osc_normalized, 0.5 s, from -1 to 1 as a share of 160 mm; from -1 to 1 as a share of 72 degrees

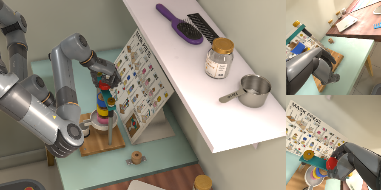R 478 -29 258, 0 1 -100, 98 -18 0, 37, tips 16 20 123, 26 73 125, 6 73 124, -14 42 56. L 307 -59 81, -1 0 -100, -91 42 1, 34, tips 17 -21 124, 26 -72 125, 6 -72 125, -13 -40 66. Base. Camera 139 -1202 1350, 29 67 -68, 94 -32 8

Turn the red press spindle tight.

[-0.002, 0.001, 0.005, 0.001, -0.003, -0.018, 0.54, 0.000, 0.000, 0.000, 0.000, 0.000, 0.000, 0.000, 0.000, 0.000, 0.000, 0.000, 0.000, 0.000, 0.000, 0.000, 0.000, 0.000, 0.000, 0.29, 0.000, 0.000, 0.000, 0.000, 0.000, 0.000, 0.000, 0.000, 0.000, 0.000, 0.000, 0.000, 0.000, 0.000, 0.000]
